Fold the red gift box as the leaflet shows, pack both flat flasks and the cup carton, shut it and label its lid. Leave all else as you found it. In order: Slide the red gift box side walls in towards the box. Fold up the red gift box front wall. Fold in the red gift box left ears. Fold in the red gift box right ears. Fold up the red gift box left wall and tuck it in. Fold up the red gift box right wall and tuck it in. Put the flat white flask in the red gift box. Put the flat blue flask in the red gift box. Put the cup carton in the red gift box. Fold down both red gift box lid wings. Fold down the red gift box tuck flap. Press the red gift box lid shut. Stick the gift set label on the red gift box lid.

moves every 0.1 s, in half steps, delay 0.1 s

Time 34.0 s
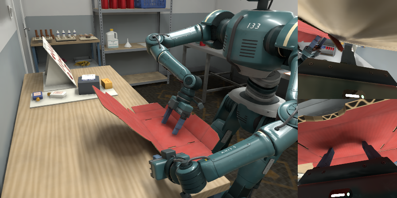C523 R519624468457588481539499408087e505549537 L506621413465541585407499462000e591568383

L570490537
L574480538502498498500
L550482543502494498500
L522488552500490500500
L494496566500484500500
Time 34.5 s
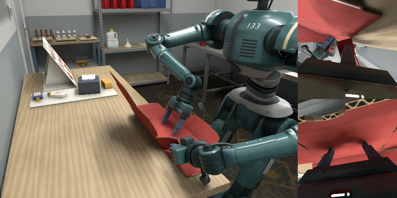C523 R519624468457588481539499408087e505549537 L521617425462541583409500458000e609566374

L474502576502480500500
L455510568502478500500
L444514552502476498500
L451516529500482498500
L465516511500490500500
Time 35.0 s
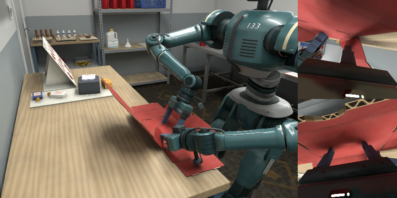C523 R519624468457588481539499408087e505549537 L511619442447540574419500441000e607569377

L480512500
L498504498500504500500
L536490493500530500500e502486490
L572482480500550500500
L581486443500538500500
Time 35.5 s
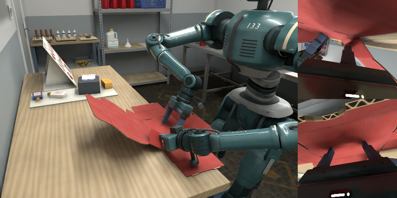C523 R519624468457588481539499408087e505549537 L514619441455540580413500451000e604569378

L578492408
L575498393
L575500403500502500500
L589502445
L607506496
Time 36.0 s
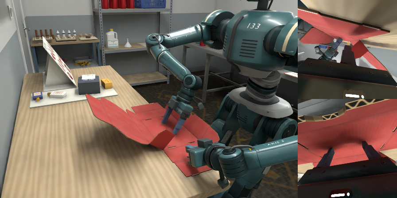C523 R519624468457588481539499408087e505549537 L536617418465540584408499461000e620563371

L623510527e592450488
L626510540
L613512548500500498500
L585516554
L539516567
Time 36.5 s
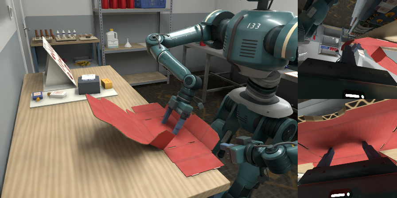C523 R519624468457588481539499408087e505549537 L567618428465541584408500461000e643551369

L492512570
L448504536
L417496495
L412490474500502500500
L419488475500502500500
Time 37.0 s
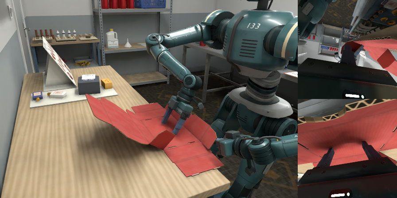C523 R519624468457588481539499408087e505549537 L558620437465540585407500462000e638556370

L432492494500506500500e444518503
L445496519500510500500e440518504
L455500550500516500500
L465502572500520500500
L482506578500522500500
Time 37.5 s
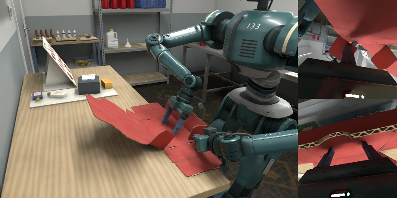C523 R519624468457588481539499408087e505549537 L543618442474540588404500472000e622563371

L501510572500522500500
L513512556500516500500
L517512534500510500500
L511508517
R501514504 L502502502500498498500
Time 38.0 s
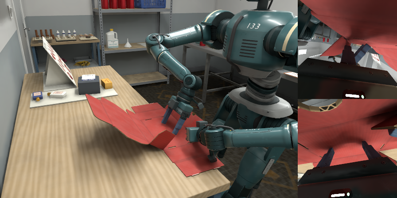C523 R519624468457588481539499408087e505549537 L544620457488540591401499487000e612568375

R500472518506502491500 L482490478500474498500
R499422535510502484460 L469482451500454500500
R493382542508502483460 L481480427500462500500
R492378547505502485460 L498484410500482500500
R487400551502508480460 L508472404
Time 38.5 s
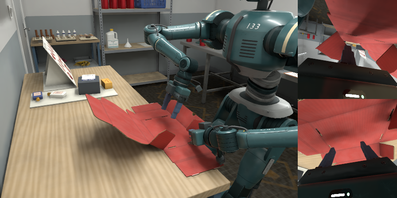C523 R518606475466593486538500407073e503538545 L540617445466541585407500463000e621565372

R483426554498518471460 L512454411498498500530
R474450556490534459460 L507438438487500495500
R466468556481546451460 L498428469474502488500
R454478556480550447460 L489422494459502481500e481430482
R446482552480550447467 L487424505449504481540e460440488
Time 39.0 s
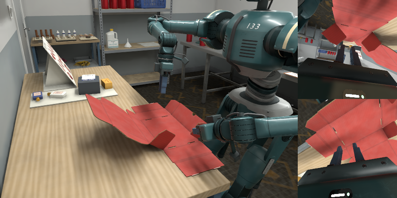C523 R511590490496598482508482402028e506530572 L542602428468554578407500462023e629552367

R441486547480552447500 L487454512449522498540e446466495
R440490543480550449500 L493490515455542511540
R433496535480550449500 L492506521458552516540
R431504529480552449500 L489506524458554518534
R422522523480552451500 L484508527458556518500
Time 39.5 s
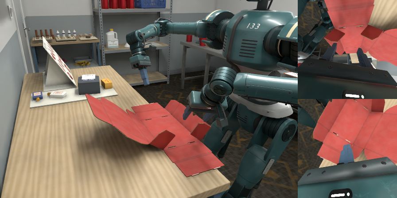C523 R494587502529586457451474417000e515535590 L538594432484583553401484496068e614543366

R412538521480554451500 L481508531458556518500
R412552512480554451500 L479506534458554518500
R418562503481550453500 L476506538458554518500
R434578494487538465500 L471506539458554518500
R449588488490524478500 L469508541458554516500e412478549
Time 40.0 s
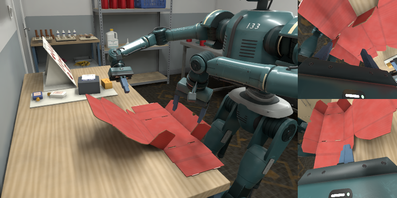C523 R471599505534559427411495454000e514546586 L532596441490597522418479554088e592541373

R468586485496512491500 L461518549458554518500e410476559
R482574486 L456532554458554518500e412490570
R493544493 L462552547464546515500e429506567
L470572535473538513500e449524559
R500500498 L482592517484522507500
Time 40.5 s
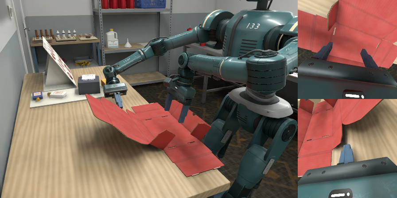C523 R465617503532554422408500462000e511558572 L522605453479597493456497590088e569538390

R500500498500500500500 L495602505
L500568498
L502524500
L502502500
hold
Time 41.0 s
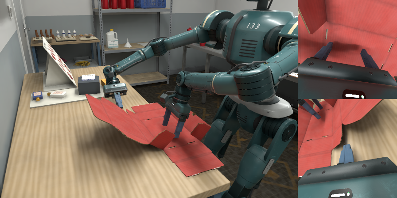C523 R465617503532554422408500462000e511558572 L521621455476597490462500593088e566547395

hold
hold
hold
L502498500
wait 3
L500516500
